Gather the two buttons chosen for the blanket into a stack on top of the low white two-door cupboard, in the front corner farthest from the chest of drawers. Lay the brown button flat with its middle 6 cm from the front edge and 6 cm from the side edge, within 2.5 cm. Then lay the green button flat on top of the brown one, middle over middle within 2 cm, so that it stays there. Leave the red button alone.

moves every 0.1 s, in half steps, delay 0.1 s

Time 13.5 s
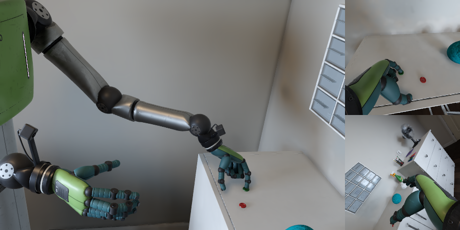C526 R483606388590507544544502410096t515488623i521606624m504606625r487607622l472604602e352636378 L564661462512582444406492467047t515496623i515411624m506457574r490460566l479461560e455620513

L500488500t500495493i500508487
L502490499t500489484i501511484
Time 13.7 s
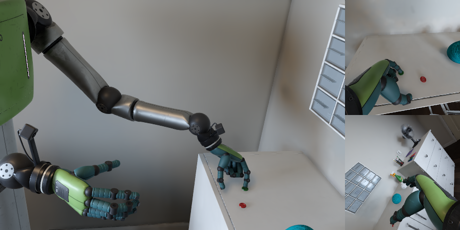C526 R483606388590507544544502410096t515488623i521606624m504606625r487607622l472604602e352636378 L564660462512582444406491467045t515495622i515414621m506457574r490460566l479461560e455620513

L503492501t500489486i501510489
L504492505502500499500t501489490i502510495
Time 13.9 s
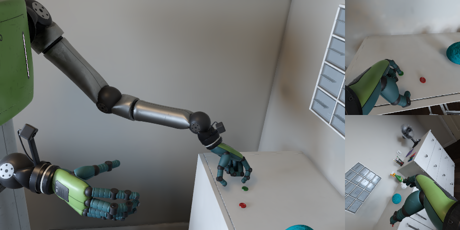C526 R483606388590507544544502410096t515488623i521606624m504606625r487607622l472604602e352636378 L564659462512582443406491467030t516485610i516423609m506457574r490460566l479461560e455620513

L506494508503500497500t501490496i501508499
L507498512503500497500t500499499i500504499m500500499r500500499l500500499
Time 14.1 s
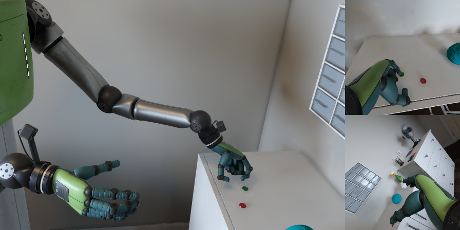C526 R483606388590507544544502410096t515488623i521606624m504606625r487607622l472604602e352636378 L565658463512582444406492467024t516481607i517428608m506457574r490460566l479461560e455619514

L508502514503500497500t500501500i500501500m500499500r499500500
L510502513503500497500t500499500i500501500m500499500
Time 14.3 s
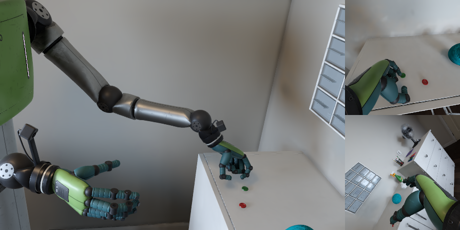C526 R483606388590507544544502410096t515488623i521606624m504606625r487607622l472604602e352636378 L566658465514583445406494467022t516480607i517430607m506456574r490460566l479461559e456619514

L509504511505500496500m500500501
L509504511505500496500t501496500
